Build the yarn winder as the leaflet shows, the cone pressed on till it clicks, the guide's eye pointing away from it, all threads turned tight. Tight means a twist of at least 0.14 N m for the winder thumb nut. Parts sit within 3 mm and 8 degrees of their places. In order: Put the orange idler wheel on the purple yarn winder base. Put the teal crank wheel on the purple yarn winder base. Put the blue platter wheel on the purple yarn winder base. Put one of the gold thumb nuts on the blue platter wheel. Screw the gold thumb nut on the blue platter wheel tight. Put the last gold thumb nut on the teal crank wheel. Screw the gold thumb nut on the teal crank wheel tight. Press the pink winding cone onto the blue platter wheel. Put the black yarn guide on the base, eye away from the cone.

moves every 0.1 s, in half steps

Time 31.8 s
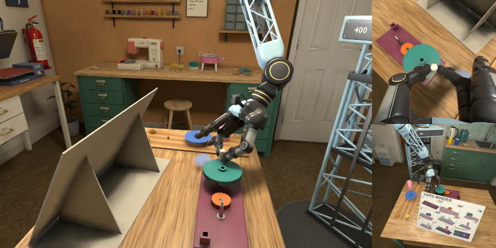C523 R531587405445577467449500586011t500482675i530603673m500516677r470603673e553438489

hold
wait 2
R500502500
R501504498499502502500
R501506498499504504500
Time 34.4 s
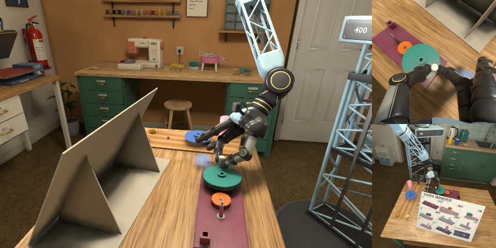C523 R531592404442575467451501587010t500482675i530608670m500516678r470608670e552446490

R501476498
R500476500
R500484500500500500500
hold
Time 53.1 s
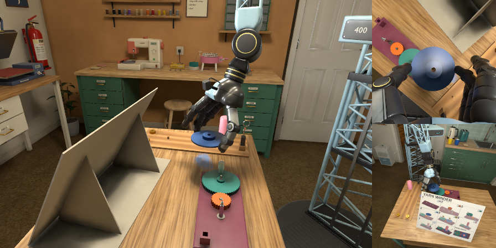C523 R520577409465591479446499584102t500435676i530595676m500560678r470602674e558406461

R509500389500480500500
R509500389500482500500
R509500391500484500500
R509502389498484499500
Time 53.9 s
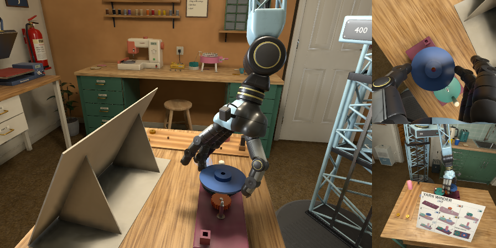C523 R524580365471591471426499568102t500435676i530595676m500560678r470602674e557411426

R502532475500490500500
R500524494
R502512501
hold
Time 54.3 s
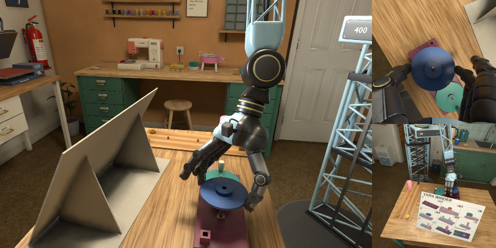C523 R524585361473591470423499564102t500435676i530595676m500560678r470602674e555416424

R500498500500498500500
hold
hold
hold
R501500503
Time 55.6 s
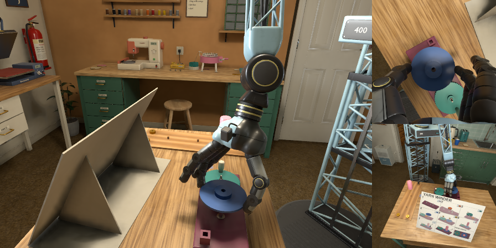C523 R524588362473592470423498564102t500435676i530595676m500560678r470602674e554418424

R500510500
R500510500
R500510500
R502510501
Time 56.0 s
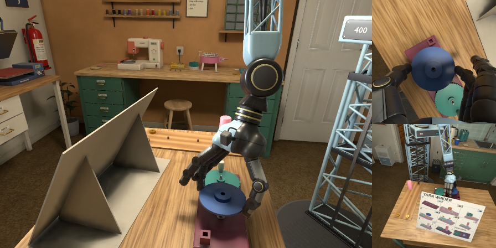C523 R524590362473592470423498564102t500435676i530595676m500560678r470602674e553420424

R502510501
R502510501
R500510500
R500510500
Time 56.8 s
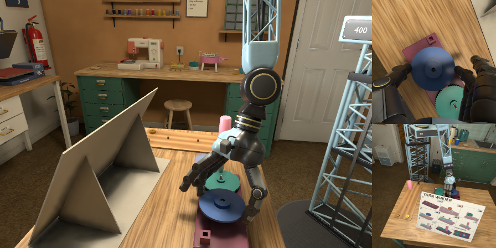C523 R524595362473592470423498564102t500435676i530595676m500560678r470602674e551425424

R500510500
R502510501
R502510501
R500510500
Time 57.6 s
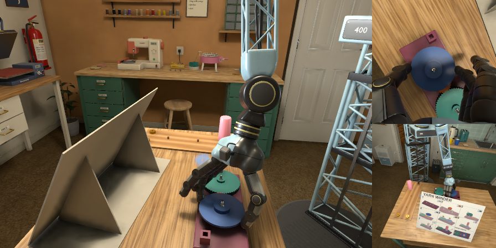C523 R524599362473591470423498564102t500435676i530595676m500560678r470602674e550429424

R500498500
hold
hold
hold
hold
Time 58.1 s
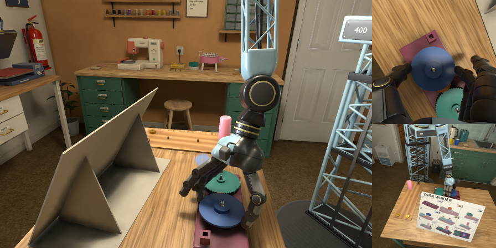C523 R524599362473592470423498564102t500434676i530595676m500560678r470602674e550429424

Rt500511502m500477499r500503498
Rt500508503i500506497m500485502
Rt500494504i500515492m500499504r500513491
Rt500481502i500521488m500519503r500522484
Rt500479500i500516490m500525500r500519486
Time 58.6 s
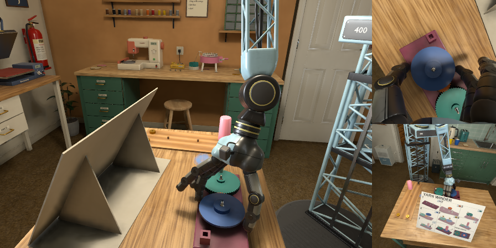C523 R524599362473592470423498564125t500422679i530612667m500571682r470613667e550428424

Ri500515489
Rt500492498i500511491m500514497
Rt500494498r500505496
hold
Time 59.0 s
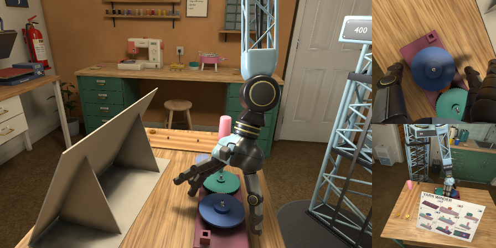C523 R524599362473592470423498564152t500410677i530624657m500589679r470618663e550429424

R499496502t500499498m500499499r500507493
R499478502t500504499m500495499
R495460509t500507499m500492499
R482450536503500499500t500509500m500491500
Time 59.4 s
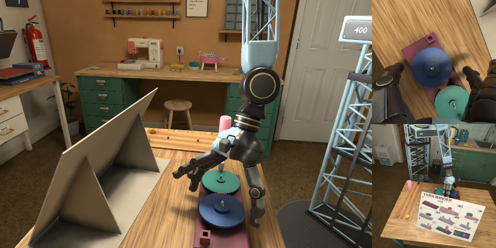C523 R523593363473592470423498564144t500414676i530625657m500582678r470619662e551425424

R469452568t500510500m500491500
R467460592503498497500t500509500m500490500
R473468605t500508500m500489500
R476474610501498496500t500506500m500489500
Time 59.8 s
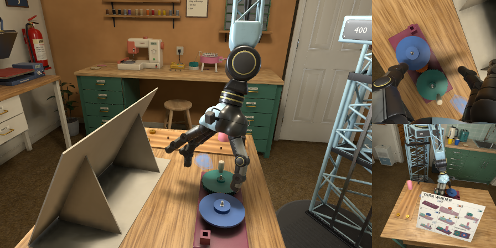C523 R517585383474593472422497563121t500425677i530625657m500569678r470619662e553415437

R477478613t500506499m500489500
R479480613503498497500t500507499m500489500
R482480612503498497500t500507499m500489500
R478480611503498497500t500508500m500489500
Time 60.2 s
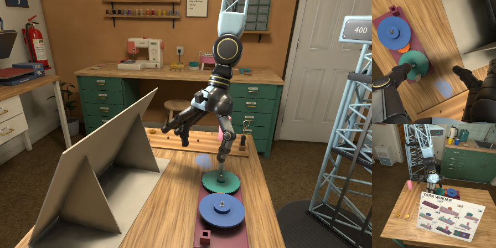C523 R513581407476593473421498562100t500433676i530625657m500556678r470619662e556410456

R473480611t500509500m500489499
R464480608503500497500t500509500m500488494
R455478603503498497500t500509500m500488489
R442478597506498494500t500509500m500489486
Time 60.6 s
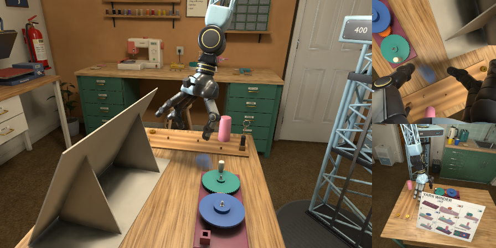C523 R505577429479594475421498561074t500442676i530625657m500540670r470619662e560407470

R433480594509498492500t500509500m500491488
R423480584511498491500t500509498m500491493
R418482576513498492500t500510492m500497497
R411488570514500490500t500511487m500497499
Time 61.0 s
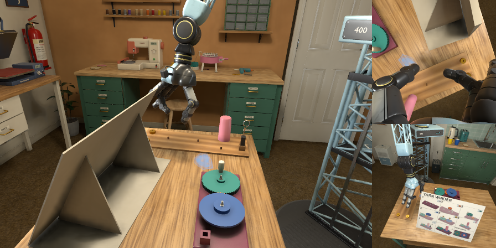C523 R489573447485597482420499560053t500455672i530625657m500531660r470619662e559407468

R409502565516500489500t500511484m500498499
R409528558516498489500t500510489m500498500
R418554551516498489500t500508496m500499500
R431578542516498491500t500498505i500498502m500495499r500504496
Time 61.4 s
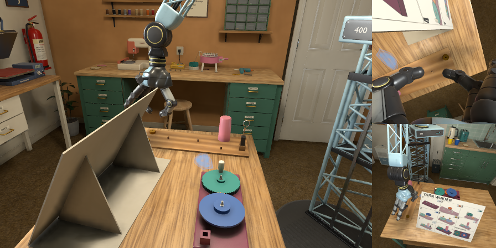C523 R471580459495600492419501559039t500467658i530625657m500529660r470619662e551421460

R443592532515498492500t500495504i500500501m500499500r500505495
R457594522513498494500t500499498
R470588515510498495500t500504496
R483566507
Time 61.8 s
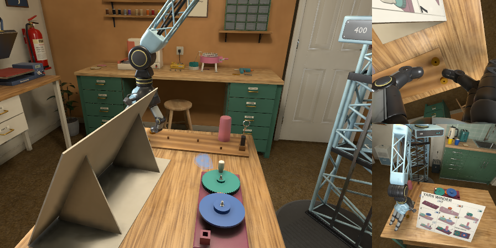C523 R463598464501600499418501558039t500466659i530624658m500528660r470619662e544445455

R494544500504500501500i500501499
R498520499t500502499m500499500
Rt500502500m500501500
Rt500502500
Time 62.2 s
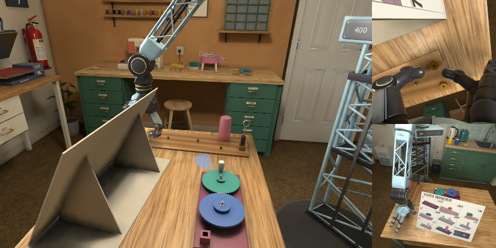C523 R463602464500600500418500558037t500468658i530623658m500528660r470619662e543451454

Ri500502498m500501500
hold
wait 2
R500502500
R501506498
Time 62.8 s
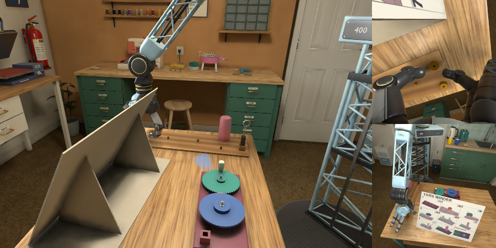C523 R463602464500600500418500558037t500469658i530623659m500529660r470619662e543451454

R501510498
R499510497
R498510499500498500500
R498508499
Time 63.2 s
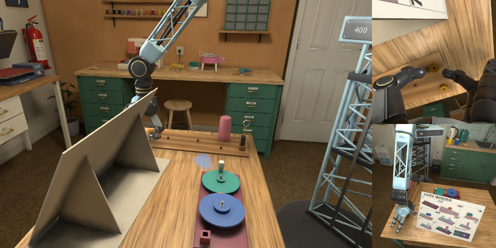C523 R462604464500600500418500557037t500469658i530623659m500529660r470619662e543453454

R500508500
R500508500
R500510500
R500512500
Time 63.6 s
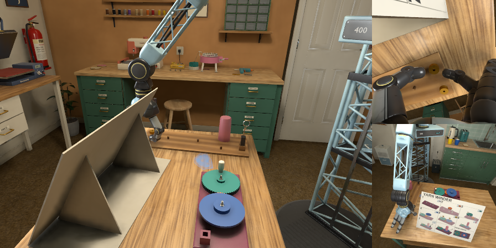C523 R462606464500600500418500557037t500469658i530623659m500529660r470619662e543455454

R502512501
R502510501
R500510500
R500510500
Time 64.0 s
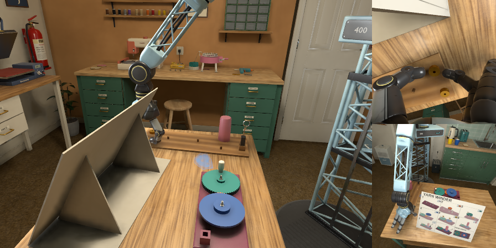C523 R463609464500600500418500557037t500469658i530623659m500529660r470619662e543457454

R500510500
R500510500
R500500500
hold
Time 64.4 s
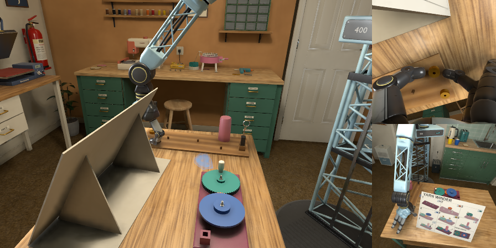C523 R462609464500600500418500557036t500469658i530623659m500529660r470619662e542458454

hold
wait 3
Ri500502498
Rt500504500m500497500
Rt500507500m500493500
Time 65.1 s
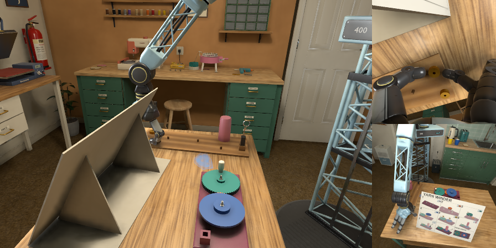C523 R462610464500600500418500557033t500471658i530622659m500527660r470619662e542458454

Rt500510500m500490500
Rt500501499i500502498m500498499
Rt500502499i500499500m500497498r500503498
Rt500502498i500495504m500495497r500498501
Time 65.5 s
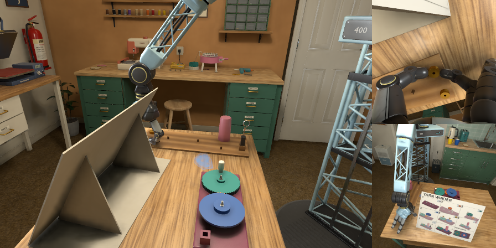C523 R462610464500600500418500557023t500475657i530619662m500522659r470620662e542458454

Ri500493506r500494504
Rt500504498i500494505m500494498r500492506
R501494498t500504499i500495503r500492505
R501484498i500496503r500492505
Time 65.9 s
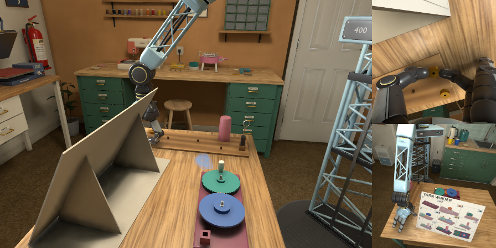C523 R463609464500600500418500557021t500476657i530608670m500521659r470610668e542458454

R501474498500498500500t500504499i500498501m500494499r500492505
R501468498500496500500t500504498m500494498r500492505
R501454496500488500500t500505498m500493498r500492505
R503432492500480500500i500497502r500493503
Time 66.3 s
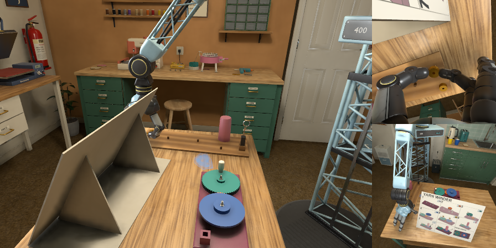C523 R463601463500600500415500552021t500477657i530608670m500520659r470600674e543451454

R503408486500472500500i500495503r500496502
R506396483500466500500
R507392479501462498500i500498501r500497501
R508390477499458497500i500498501
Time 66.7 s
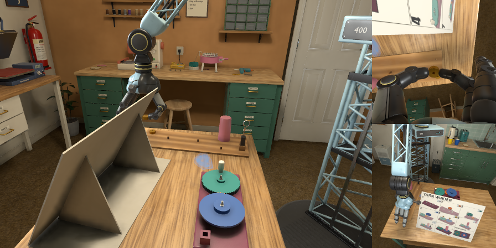C523 R464580459499600500404499529020t500477657i530603673m500521660r470596676e547433454

R509390473499454497500
R508390471501452498500
R509392465501448498500i500498501
R511394460499444497500
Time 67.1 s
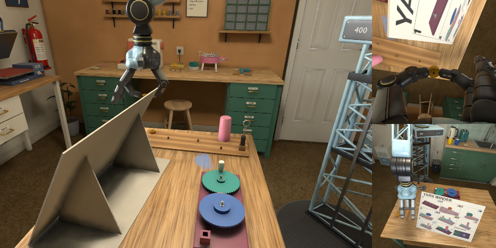C523 R466557453499600500400499493020t500477657i530601674m500521660r470595676e553415454

R514400452499436497500
R517406442501428498500i500498501
R521424425501420498500
R524442409501412498500
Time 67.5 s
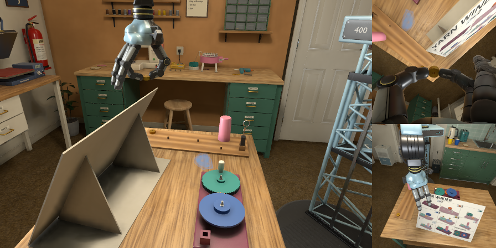C523 R470539439499600500418499442020t500477657i530600675m500521660r470595676e560402454

R529464400499418497500
R528480396499434497500e508486482
R534488393500446500500e506490477
R538490392500450500500e508486471
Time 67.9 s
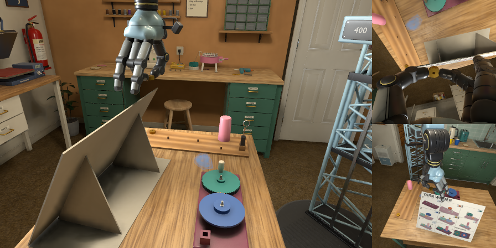C523 R476535418500600500455500411020t500477657i530599675m500521660r470595676e563397450

R547488398498450499500
R552490399498448499500
R557490405500446500500
R561490406501446498500
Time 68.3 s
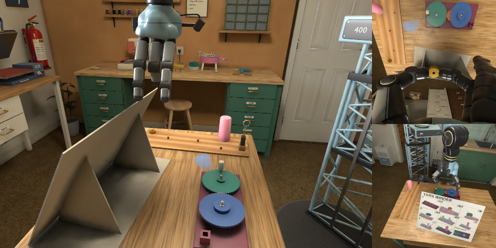C523 R487533397499600500492500400020t500477657i530599675m500521660r470595676e565394444

R566488408499444497500
R571490414498442499500
R573500419498432499500
R575518422500416500500
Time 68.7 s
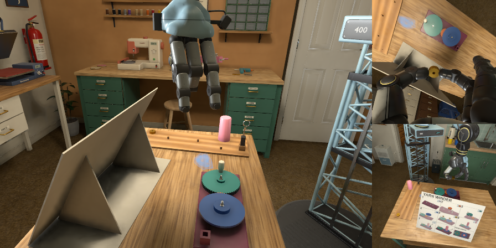C523 R502532379500600500538500408020t500477657i530599675m500521660r470595676e568390439

R568546430500408500500
R558570441498412499500
R549586453498424499500e461558489
R544596462498434499500e461564485
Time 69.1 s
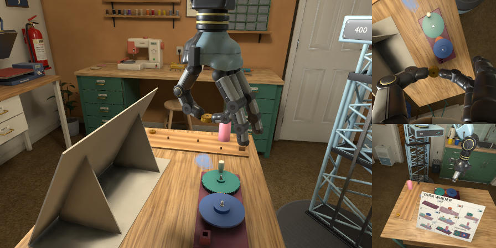C523 R514547367500600500584500446020t500477657i530599675m500521660r470595676e563398436

R538600468498440499500e463568479
R532604473498446499500e464570475
R528606480499450502500e466572474
R527606482499454502500e469574473
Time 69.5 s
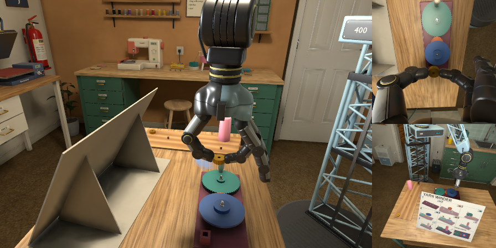C523 R520570362501600500599499483020t500477657i530599675m500521660r470595676e555413431

R524600485499460502500t500504499i500499500m500492497
R519592487497466501500
R515576492498474499500i500498500m500492496
R509554497500484500500t500505498i500497501
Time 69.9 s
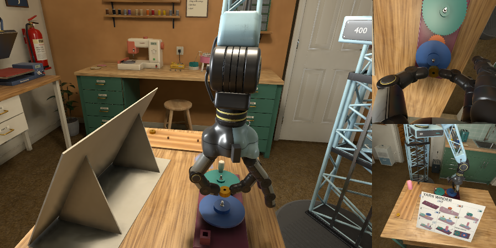C523 R524588359501600500600499506020t500476658i530597675m500520659r470595676e550427426

R503528499
R501508498499498502500
R500500500
hold
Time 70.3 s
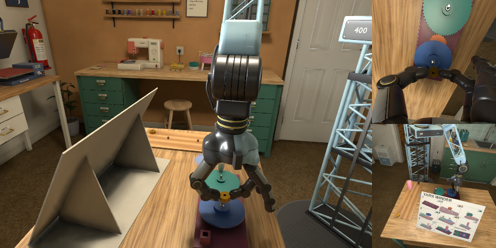C523 R524590359500600500600500508020t500476658i530596676m500520659r470595676e549430424

hold
hold
R499500502
R498504506
R497506508
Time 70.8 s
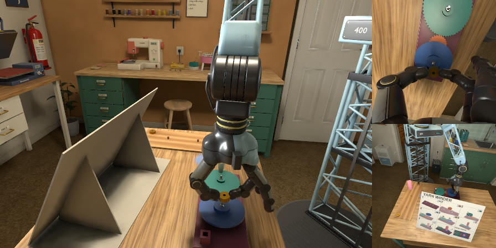C523 R524591360500600500600500508020t500476658i530596676m500520659r470595676e549430424

R497506508
R497506508
R499506508
R500508506
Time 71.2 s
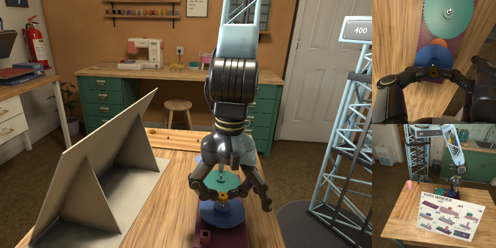C523 R523592361500600500600500508020t500476658i530596676m500520659r470595676e549431425

R499510502
R500510500
R500510500
R500510500499500502500i500499500m500494497
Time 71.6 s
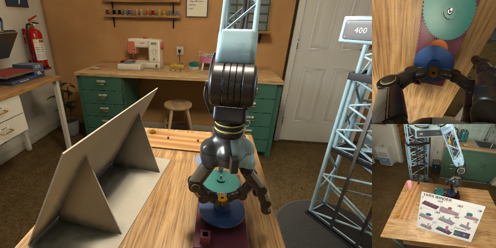C523 R523594362500600500600500508020t500476658i530595676m500520659r470595676e548432425

R500510500
R503510499
R500512500
R500510500
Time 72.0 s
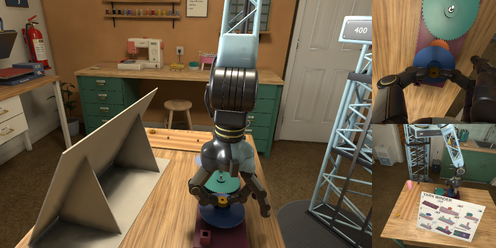C523 R523596361499600500600501508020t500478657i530594676m500521659r470595676e548434423

R500498500
hold
Rm500491497
hold
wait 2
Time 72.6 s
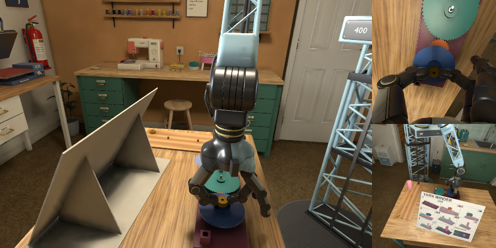C523 R523596361499600500600501508020t500477657i530594676m500521660r470595676e548433424

R500500500500506500500t500505498m500490495
R500500500500516500500t500506498m500489495
R500500500501546498500
R500500500501576498500
